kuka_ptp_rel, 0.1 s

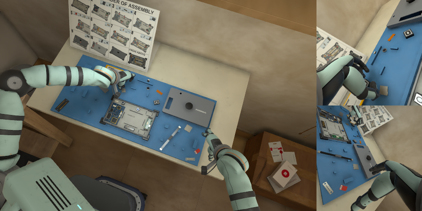R joints 75 108 -62 119 120 -55 15, 467 -345 123, 0 0 -100, 87 50 -1, 81, tips 13 -10 103, 18 89 104, 3 90 105. L joints 117 45 -115 87 93 -37 64, 628 73 39, -1 -1 -100, -92 38 0, 17, tips 14 -19 91, 14 -60 92, 5 -36 62. Torso joints 195. Base. Camera 223 -205 996, 35 10 -93, 36 -93 3

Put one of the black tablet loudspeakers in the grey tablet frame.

L: PTP_REL {A1 0.48, A2 -1.43, A3 -1.33, A4 -2.05, A5 0.95, A6 -3.50, A7 7.12}
L: GRIP(16.8)
